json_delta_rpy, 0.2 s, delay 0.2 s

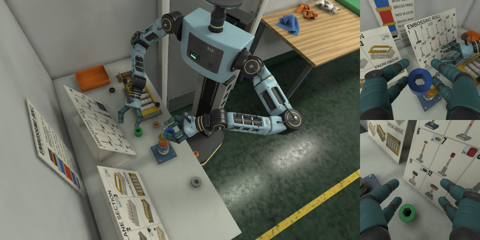R 517 -137 886, 74 38 -56, 46 -89 0, 70, tips 19 -43 131, 19 43 131, -19 43 131, -19 -43 131. L 499 119 1074, 53 -69 -50, -79 -61 -1, 36, tips 19 26 131, 19 -26 131, -19 -28 131, -19 28 131. Base. Camera 872 422 1893, -46 -31 -83, -64 76 7

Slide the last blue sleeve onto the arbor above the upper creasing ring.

{"right": {"position": {"x": 0.1, "y": -0.3, "z": -0.1}, "grip": 0.63}, "left": {"position": {"x": -1.4, "y": -8.1, "z": -5.9}, "rotation": {"roll": -0.2, "pitch": -0.2, "yaw": -1.2}, "middle": {"middle_x": 0.0, "middle_y": 1.0, "middle_z": -1.0}, "ring": {"ring_x": 0.0, "ring_y": -1.1, "ring_z": -0.5}}}
